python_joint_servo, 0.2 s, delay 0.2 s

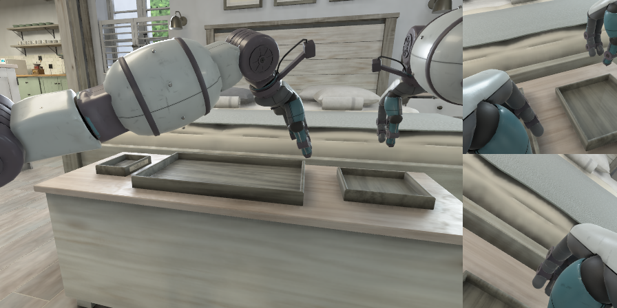R joints 78 31 -14 66 35 -65 -1, 952 -454 133, 0 0 -100, 100 0 0, 30, tips 21 33 153, 30 83 155, 6 83 154. L joints 72 3 -50 91 11 -71 63, 770 -238 137, -1 -41 -91, -100 0 1, 16, tips 22 -33 153, 23 -83 155, 9 -54 93. Torso joints 237. Camera 136 -235 280, 93 26 -25, 27 -96 -1
right.servo_j([1.356, 0.542, -0.252, 1.154, 0.604, -1.134, -0.016])
right.gripper.move(0.030)
right.move_thumb(0.021, 0.033, 0.153)
right.move_index(0.030, 0.083, 0.155)
right.move_middle(0.006, 0.083, 0.154)
left.servo_j([1.260, 0.051, -0.871, 1.596, 0.185, -1.247, 1.094])
left.gripper.move(0.016)
left.move_thumb(0.022, -0.033, 0.153)
left.move_index(0.023, -0.083, 0.155)
left.move_middle(0.009, -0.054, 0.093)
torso.move(0.237)

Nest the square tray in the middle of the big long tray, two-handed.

right.servo_j([1.399, 0.512, -0.261, 0.980, 0.619, -1.020, -0.102])
right.move_thumb(0.022, 0.033, 0.153)
left.servo_j([1.355, -0.047, -1.023, 1.335, 0.186, -1.032, 1.273])
left.move_thumb(0.022, -0.033, 0.154)
left.move_index(0.023, -0.084, 0.155)
left.move_middle(0.008, -0.054, 0.093)
